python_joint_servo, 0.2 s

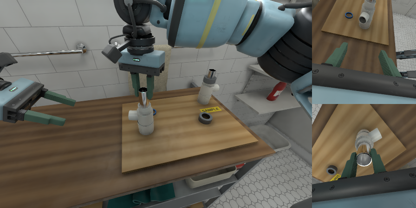R joints 149 16 -92 80 -67 99 100, 531 -53 180, 0 0 -100, 56 83 0, 31. L joints 145 57 -105 97 -30 61 -65, 533 175 153, -1 -82 -57, -100 2 0, 73. Torso joints 298. Base. Camera 231 -20 371, 77 -18 -61, -23 -97 0
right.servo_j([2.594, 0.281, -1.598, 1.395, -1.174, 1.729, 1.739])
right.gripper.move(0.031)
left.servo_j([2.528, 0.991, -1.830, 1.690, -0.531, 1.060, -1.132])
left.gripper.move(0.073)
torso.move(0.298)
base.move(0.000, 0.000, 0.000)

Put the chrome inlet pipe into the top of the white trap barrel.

right.servo_j([2.586, 0.285, -1.602, 1.406, -1.180, 1.720, 1.744])
right.gripper.move(0.000)
